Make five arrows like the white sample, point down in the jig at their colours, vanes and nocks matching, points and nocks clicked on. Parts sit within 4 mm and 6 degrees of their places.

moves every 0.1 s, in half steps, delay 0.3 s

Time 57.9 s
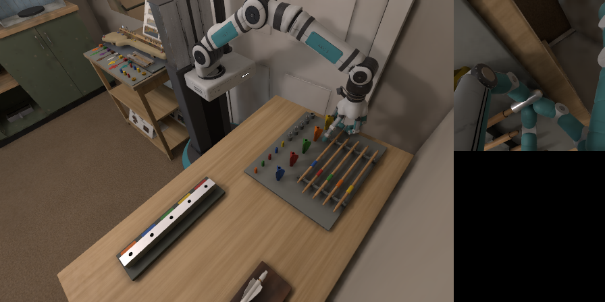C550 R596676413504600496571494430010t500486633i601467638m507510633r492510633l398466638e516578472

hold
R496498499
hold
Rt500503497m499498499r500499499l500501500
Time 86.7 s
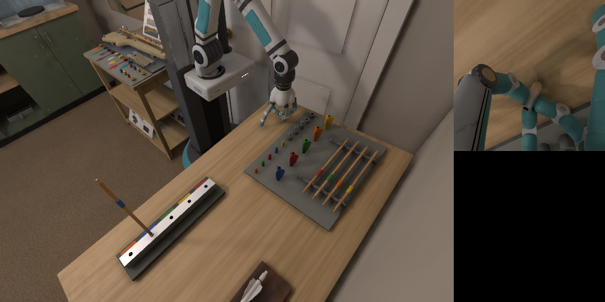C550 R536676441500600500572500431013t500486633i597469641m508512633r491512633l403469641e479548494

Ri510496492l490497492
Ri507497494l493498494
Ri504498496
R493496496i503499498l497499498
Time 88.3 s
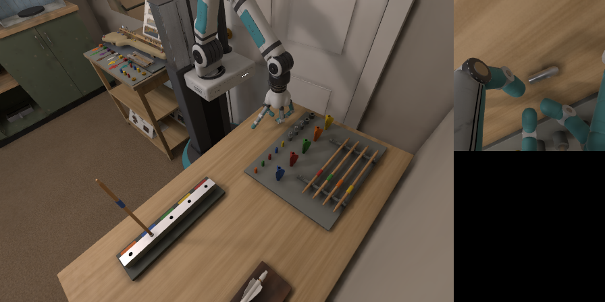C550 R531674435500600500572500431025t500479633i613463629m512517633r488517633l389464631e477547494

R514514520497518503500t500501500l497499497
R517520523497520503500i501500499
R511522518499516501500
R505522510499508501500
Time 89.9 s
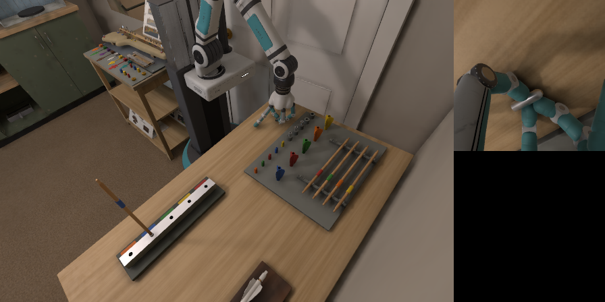C550 R535681440498600498561500420010t500486633i612464630m508511633r493510633l391465632e482549492

R519458485499496499500i494502505l502501502
R538450472497492500500i494502504l505502503
R559444461497488500500t500502499i496501503r501499499
R576442450496486499500l502501501
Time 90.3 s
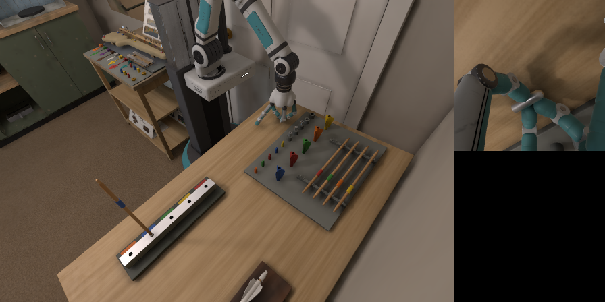C550 R537675438498600497561499421010t500487632i606466635m508511632r492511632l394465635e480548494

R586442445493486499500l501500501
R592446442491484498500
R594450442490484496500
R596458443490486496500
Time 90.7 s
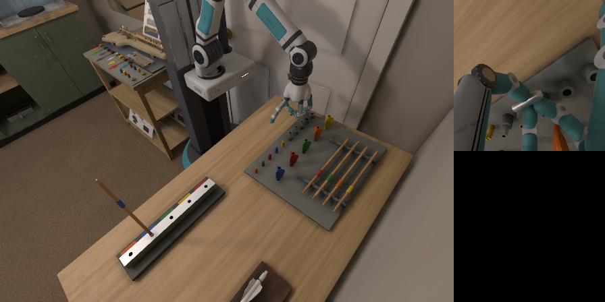C550 R553663428498600494569496427010t500487633i602467638m508511632r493511632l397467637e486551490

R599468443490488496500
R600490447493492493500
R601510453495498490500
R594536463498504490500
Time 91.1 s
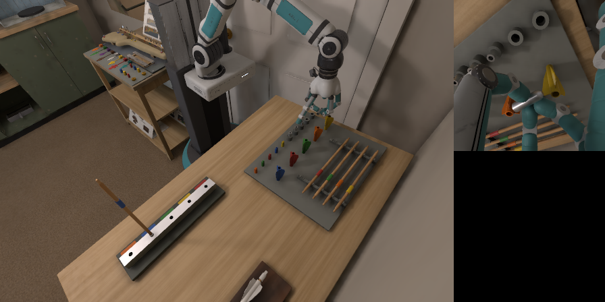C550 R575654416501599487576491436010t500487633i602467638m508511632r493511632l399467638e498559483

R583554472501508490500
R560566481505508491500
R536566487505508494500
R515554489502506494500
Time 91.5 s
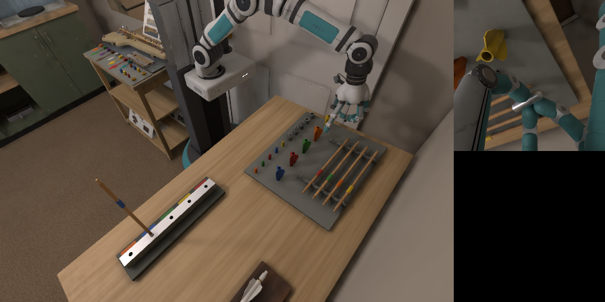C550 R595661407506599486574486434010t500487633i602467638m508511632r493511632l399467638e512573475

R502540494
R496522496r499498499
R494512498
R496504499
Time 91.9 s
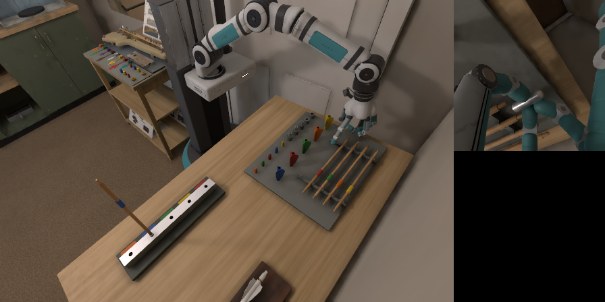C550 R601673405509599488571486431010t500487633i602467638m508511632r493511632l399467639e517581471

hold
R497498500
hold
hold
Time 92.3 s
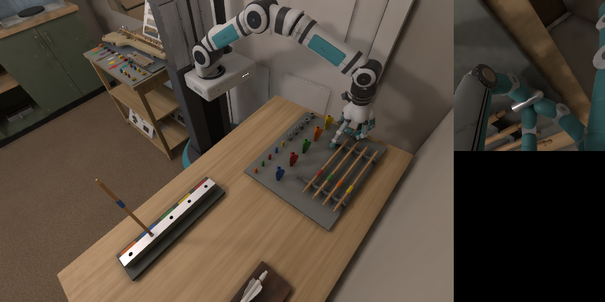C550 R601675405509599488571485431010t500487633i602467638m508511632r492511632l399467639e517582470

R494498498
R493498496t500502498m500498499r500499500
R491498492
R491500492501500501500
R491500492
R491498492
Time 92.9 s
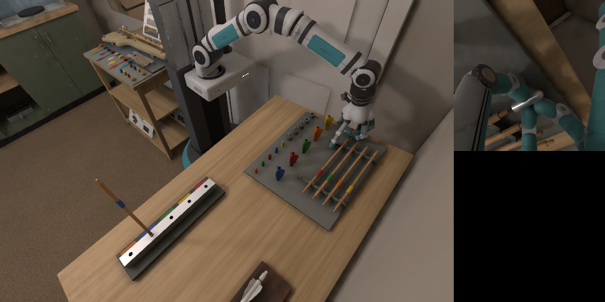C550 R600675404509599488571485431010t500487632i602467638m508511632r492511632l399467639e517582470

R491496495
R491496498
R491496498
R491496498
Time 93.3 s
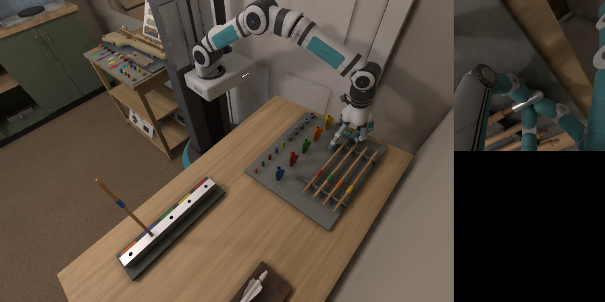C550 R598676402508599489571486431010t500487632i602467638m508511632r492511633l399467639e516582469

R493496499
R493494499
R494494498
R494496498
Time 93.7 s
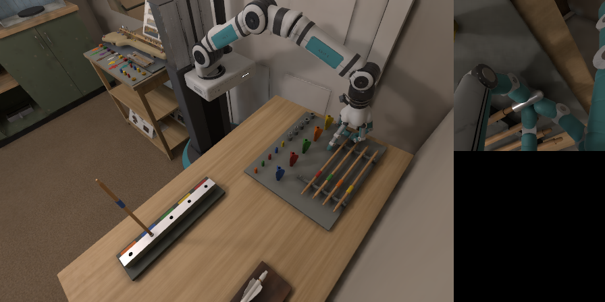C550 R597675401508599489571486431010t500487632i602467638m508511632r492511633l399467639e516581469

hold
hold
hold
R497498497
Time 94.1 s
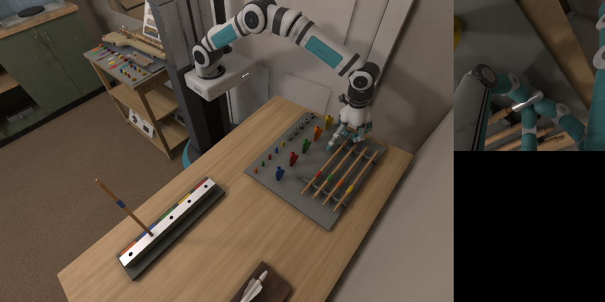C550 R596675401508599489571486431010t500487632i602467638m508511632r492511633l399467639e515581469

R496500496
R493500493
R490498494
R490498494
R493498493t500501499r501499499
R497498497
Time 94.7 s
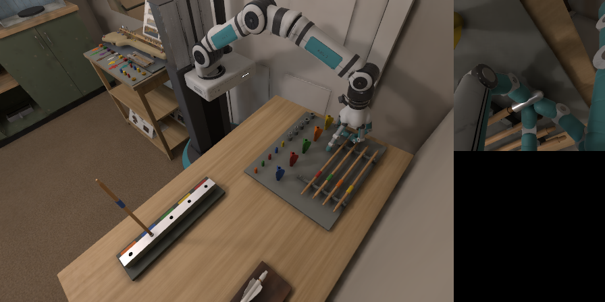C550 R596675400508599489571486431010t500487632i602467638m508511632r492511633l399467639e515581468

R500498503
R502496507
R503496505
R502498504
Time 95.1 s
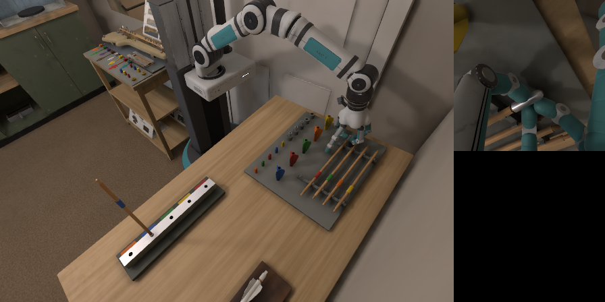C550 R595675399508599489571486431011t500487632i602467638m508511632r492511632l399467639e515581468

hold
hold
hold
R497496500t500501500m500499500
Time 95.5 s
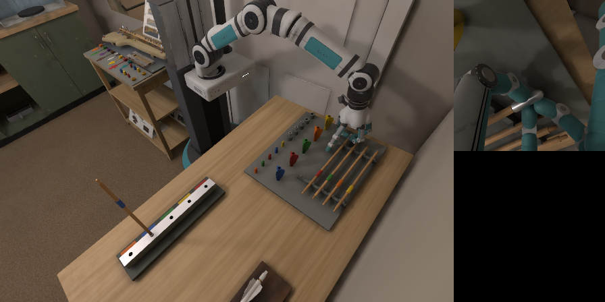C550 R596675400508599489571486431011t500487632i602467638m508511632r492511632l399467639e515581468

R497494500t500500499m500499500r500499500
R497490500t500499500m500501500r500501500
R496482499m501501500r499501500
R493470493t500499500r499502500
R485460484499500499500i503499498r499501500l497499498
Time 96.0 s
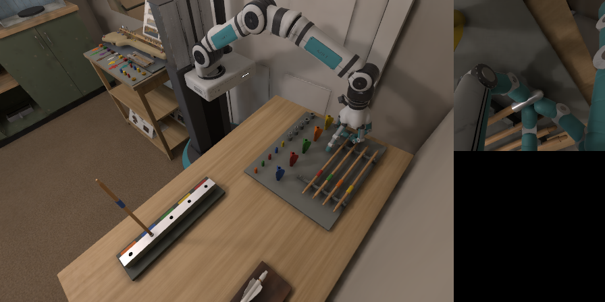C550 R596675400508599489571486431011t500486632i602467638m508511633r492511632l399467639e515581468

R468458464498500496500t500497500i507498495m502502500r498503500l493498495
R449462444498500496500i508497493r498502500l491497493
R428472428i507498494m501502500l493498494
R416484423500500497500l495499495
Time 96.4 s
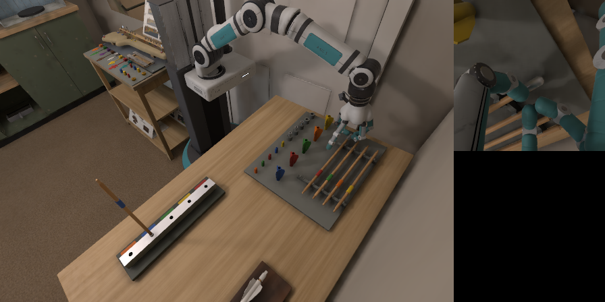C550 R594669397509599488571485431014t500485632i603466637m509512633r491512632l397466638e512578468

R421500432501500496500l497499497
R435510450i504499496l496499496
R459514471l498499498
R479512487l497499498
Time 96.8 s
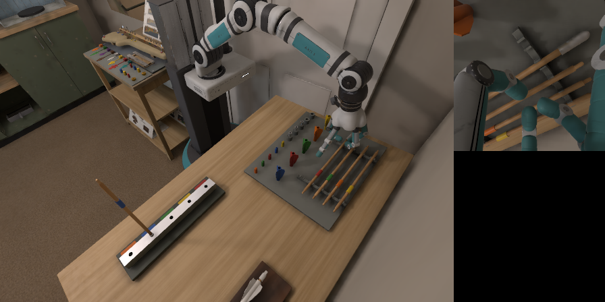C550 R579664382511599488571483431018t500483632i609465633m510514633r490514632l391465633e504576462

R493506496
R496502499l496499497
hold
hold
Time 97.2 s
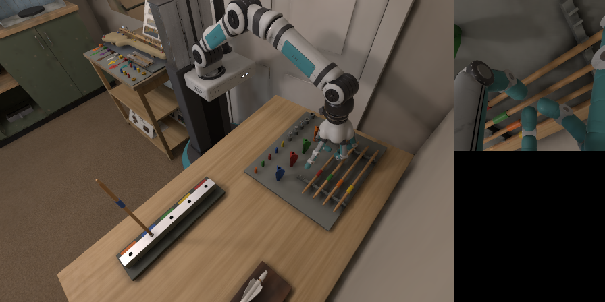C550 R572667376512599488571483431019t500483632i609465633m510514633r490514632l390464632e502577460

R499504501
R499510501
R500518500
R500524500
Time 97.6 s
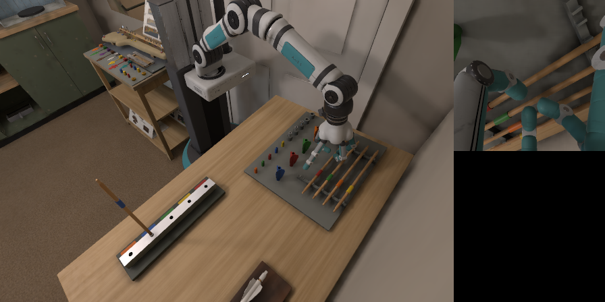C550 R571667376512599488571483431019t500483632i609465633m510514633r490514632l388464630e502577460

R500526500499502499500
R500524500
R499516499
R499508499t500501500m499498500r501499500
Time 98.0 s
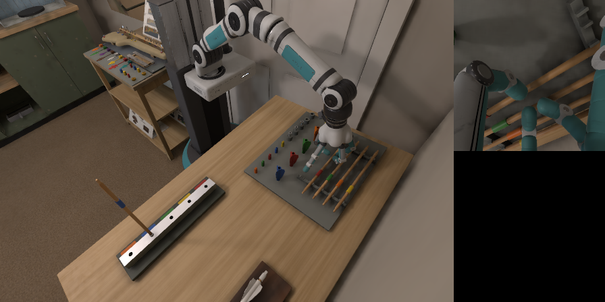C550 R572672376512599488570483431019t500483632i609465633m510514633r490514632l388464630e503578459

R499502499t500504500m497496500r503496500
Rm497496500
R499500501t500504501m497496500r503496500
Rt500505501m497496500r503496500
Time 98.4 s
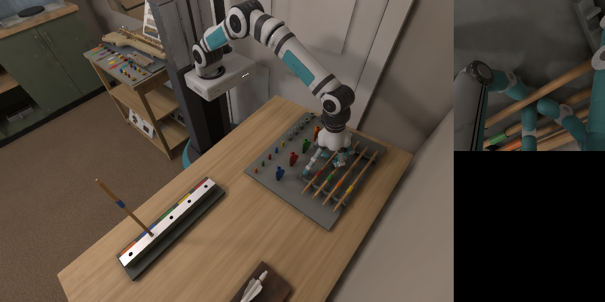C550 R572676376512598487570482431017t500483632i609465633m510513633r490514632l388464630e504580458

Rt500503500m497496500r503496500
R497498500t500503497m498497497r502497497
Rt500509491i501499499m494492491r505493492l502500502
R497498500t500515486i498500501m491488486r508489487l505501504
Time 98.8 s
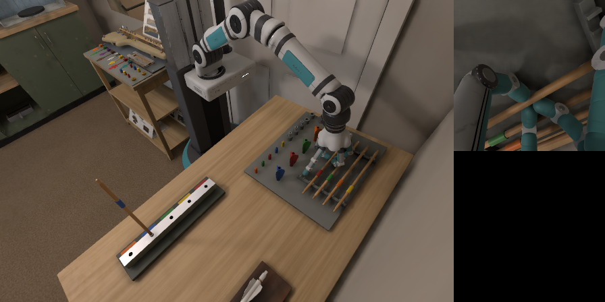C550 R572676376513598487570482431008t500488634i609465633m507510634r493510633l388464630e504580458

R497492500t500515486i496501503m491488487r509488487l508502506
R497482500t500515487i495502504r509489489l506502505
R497472500t500514488i495502504m492488489r508489490l506502505
R490456496499498499500l506502504
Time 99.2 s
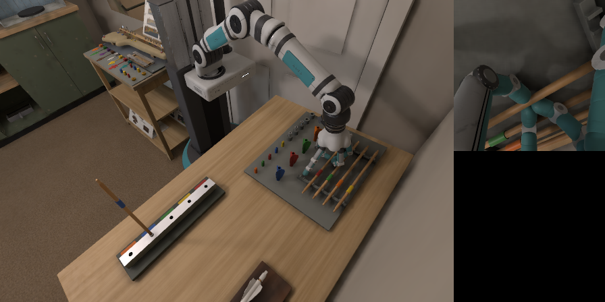C550 R572676376512598487570482431005t500489631i607465635m506508631r494508631l391465633e504579458

R481442491497498497500i499500501l506502504
R462432480490498494500
R440430471484498491500l506502503
R417432464475496489500
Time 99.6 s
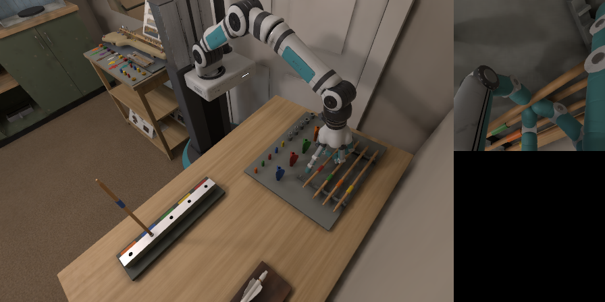C550 R571669375513598487570481432005t500490631i600468640m506508631r494508631l399467639e501576460

R401438458470494489500l506502503
R391440460464494492500l506502503
R389444463461492495500
R386448468457490500500
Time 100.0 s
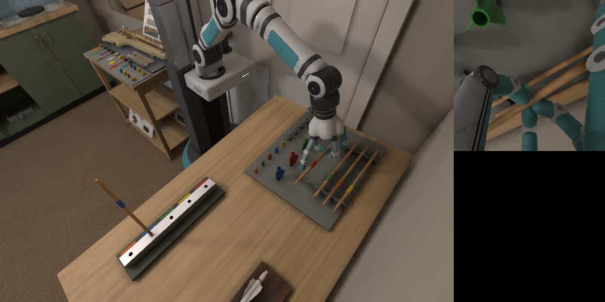C550 R557655368520594473570467437005t500490631i600467640m506508631r494508631l405469642e489563467

R384454474455488503500
R383460479452486508500
R381466483451486516500
R386472487450488520500
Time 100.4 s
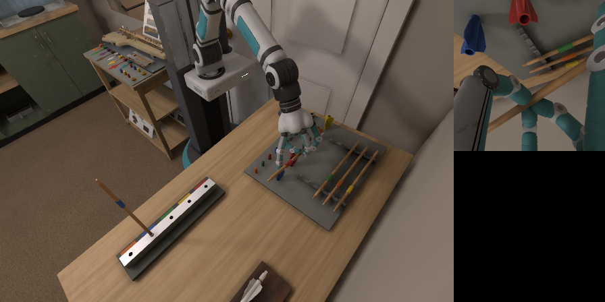C550 R534643359526581448573448455005t500490631i600467640m506508631r494508631l410471645e475552478

R389474490450488523500
R392476495453490525500
R392478498455492527500
R393476503455494530500
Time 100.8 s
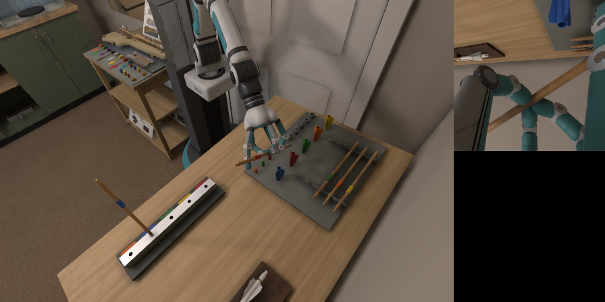C550 R509635355524561424582446483005t500490631i600467640m506508631r494508631l410471645e466547488

R393474509452496533500
R393470515452500535500
R395472522452504535500
R406474521458504532500
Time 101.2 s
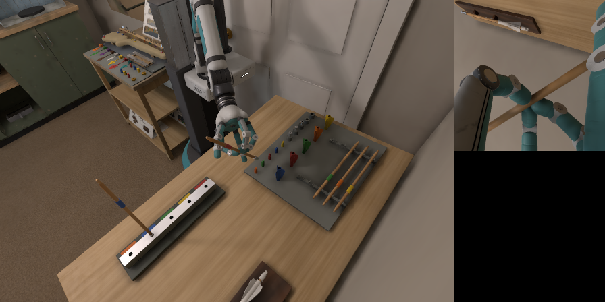C550 R486630354520536409593463505005t500490631i600467640m506508631r494508631l410471645e461546492

R421480513465506528500
R446492495474506520500
R469506475484504512500
R488516465492502506500
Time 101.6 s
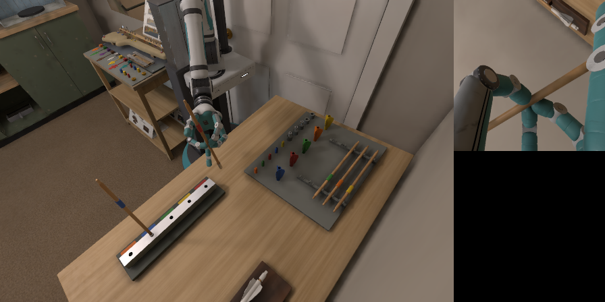C550 R465623358513509401599490512005t500490631i600467640m506508631r494508631l410471645e458546491

R497522468
R501518477
R502512489
R501504496
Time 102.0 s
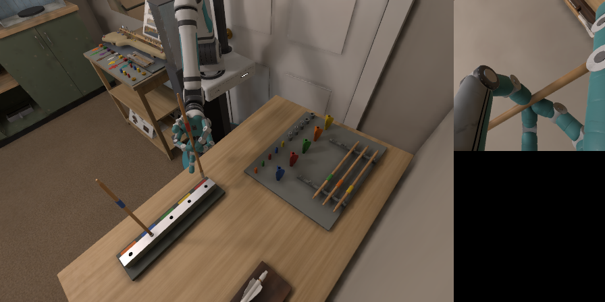C550 R459625353510500400600500510005t500490631i600467640m506508631r494508631l410471645e457549481

hold
hold
hold
hold
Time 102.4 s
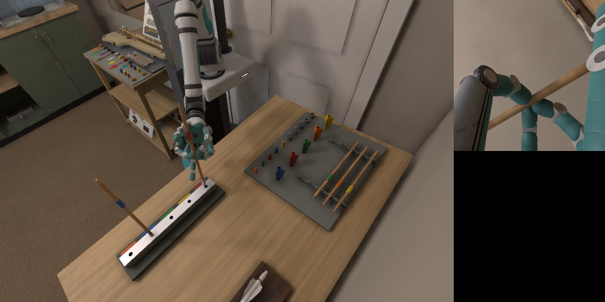C550 R460628350510500400600500510005t500490631i600467640m506508631r494508631l410471645e457550478

hold
R500498503
hold
R500498503
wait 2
R499500501
R500502500501500499500
R499506499
R498506496501500499500
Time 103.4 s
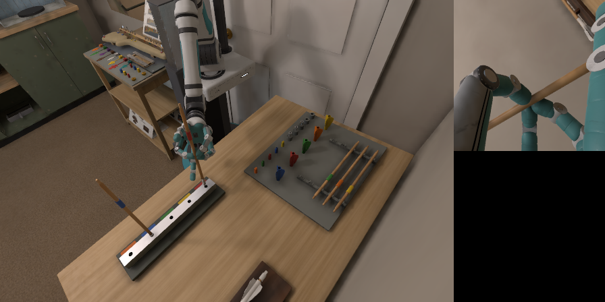C550 R460627350510500400600500510005t500490631i600467640m506508631r494508631l410471645e457550479

R498508496504500498500
R499508499
R500508500
R499510501
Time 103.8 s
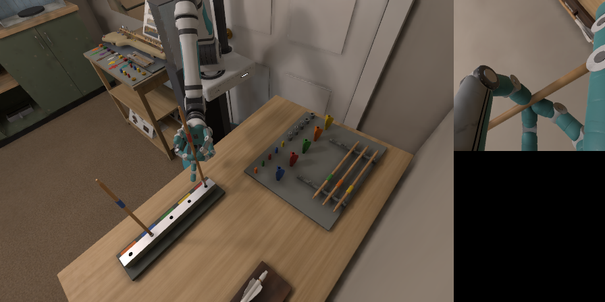C550 R460629349510501400600499510005t500490631i600467640m506508631r494508631l410471645e457551477

R499510501
R499510501
R499508501
R500510503
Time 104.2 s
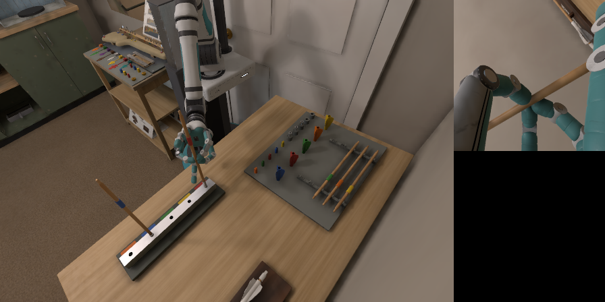C550 R460632349510502400600498510005t500490631i600467640m506508631r494508631l410471645e456552476

R500510503
R500508500
R500506500
hold
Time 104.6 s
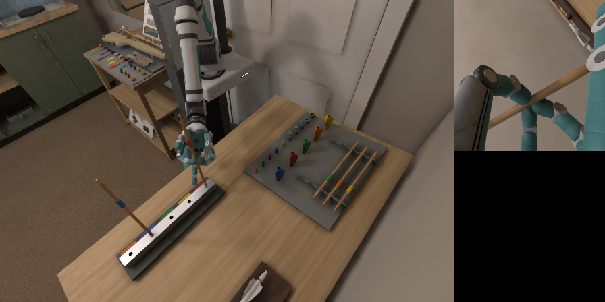C550 R460634349510502400600498510005t500490631i600467640m506508631r494508631l410471645e456552474

hold
Ri499500500r507489491
hold
Ri499501501
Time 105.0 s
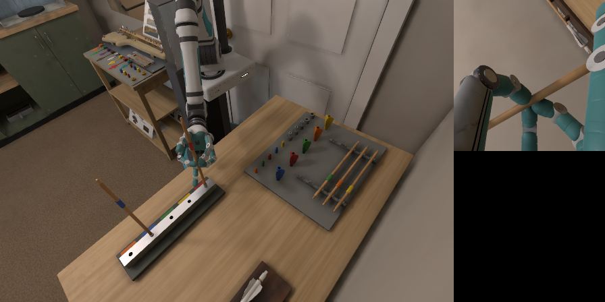C550 R460636349510502400600498510005t500490631i600467640m506508631r494508631l410471645e456553473

R499502501i496502503
R499506501
R500508500i499500500
R500506500t500510492m494492493r505492494
Rt500502499m498498499r501498499
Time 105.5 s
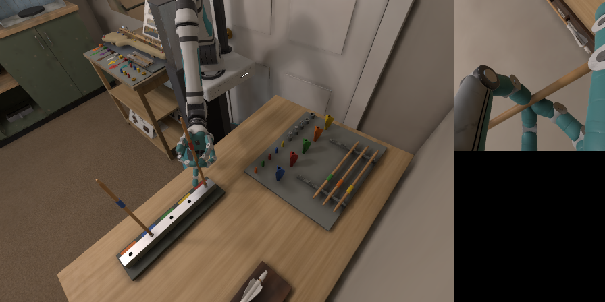C550 R460636349510502400600498510005t500490631i598468641m506508632r494508631l410471645e456553472

Rt500499500i502500499m501500500r500501500
R500498503i500500501m500500499
Rt500500499m500501499r500500499
Rt500500499i500500501m500501499r499500499
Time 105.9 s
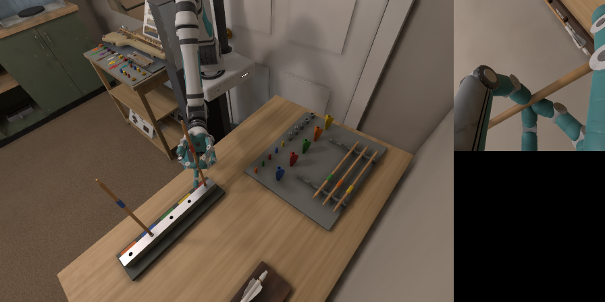C550 R460637349510502400600498510006t500488632i598468641m506509632r494509632l410471645e456554471

Rt500497499m502503499r498502499
Rt500496499r498503500
Rt500496499r498503500
Rt500498501i507498495m502502501l489497494
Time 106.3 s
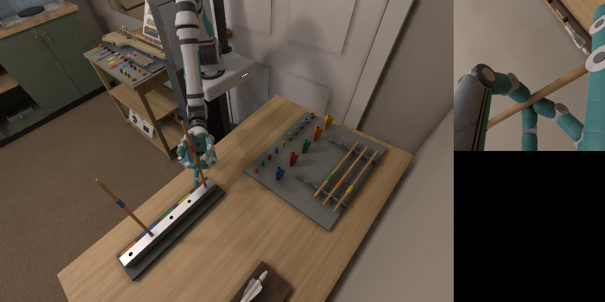C550 R460637349510502400600498510009t500487632i598468641m507510632r493510632l410471645e456554471

Rr499502501l484495491
Ri512496491r499501501l482494489
R499500501m501501501l488496491
R499500504i505498495l494498495
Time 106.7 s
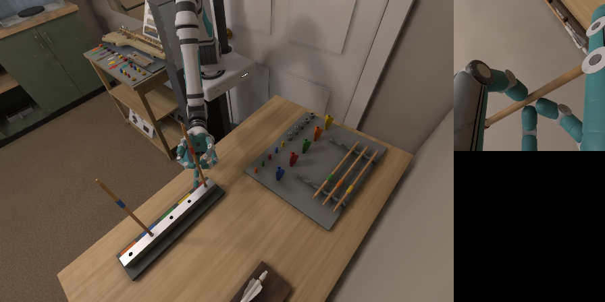C550 R460637349510502400600498510017t500483631i600468640m509513632r491513631l406469643e456554471

R499500507i504499497l496499497
R498496517i504499497l494498494
R497494527500500497500i503499497l496499496
R504492538502500494500i504499497
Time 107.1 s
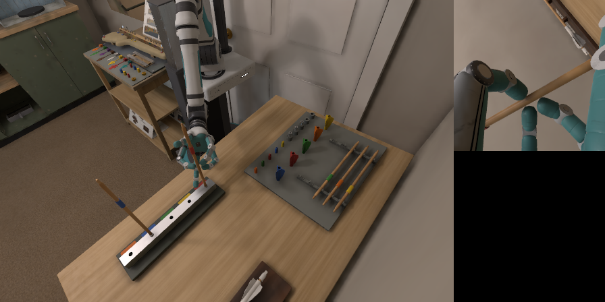C550 R460638349510502400600498510018t500483632i607465635m510514633r490514632l392465634e456554471

R514494542508500488500t500498500i504498496m501502500r499502500l496499496
R529498542514498475500l496499496
R543502539519498466500i502499498
R554504535525500460500
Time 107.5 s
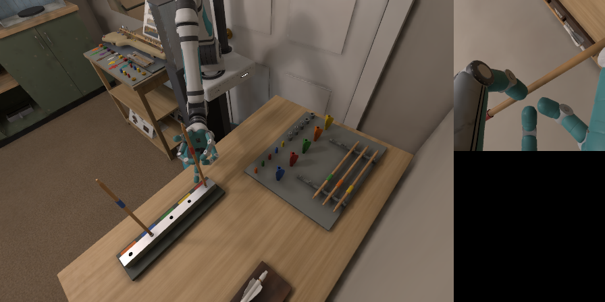C550 R460637355510504401599495510018t500483632i610465632m510514633r490514632l391465633e457551477

R563506532529500456500
R568506531530500454500
R570506530531502456500
R573506530536502457500
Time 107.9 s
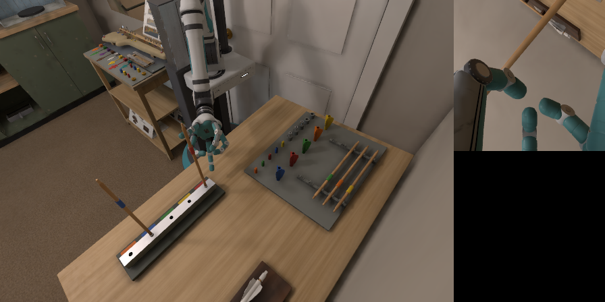C550 R471638363513516402594468507022t500481632i612463629m511516633r489515632l391465633e460547488

R573506530537502461500
R567504527535504467500
R558504522530504473500
R542502519522502482500
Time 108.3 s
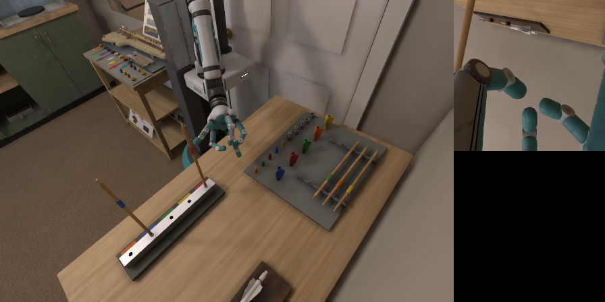C550 R486640370519534408579438494022t500481632i613463629m511516633r489516632l391465633e462544497

R526500513515500489500
R510498506
hold
R500500500
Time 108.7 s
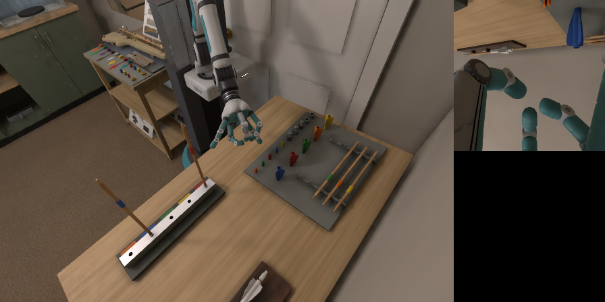C550 R498642375524548415566428478022t500481632i613463629m511516633r489516632l391465633e462544501

hold
hold
hold
hold
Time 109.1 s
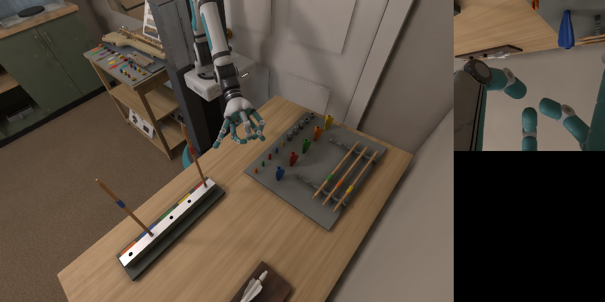C550 R499642375525549416566428477022t500481632i613463629m511516633r489516632l391465633e462544501

R497500500
R497500497
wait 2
R499498501
hold
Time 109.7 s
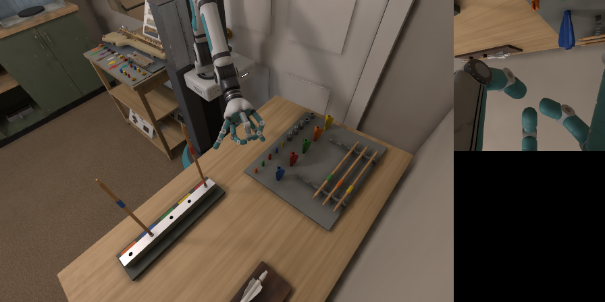C550 R499642375525549416566428477022t500481632i613463629m511516633r489516632l391465633e462544500

B504499507
B511497523
B519496540
B523495548
B522495544
B515497531
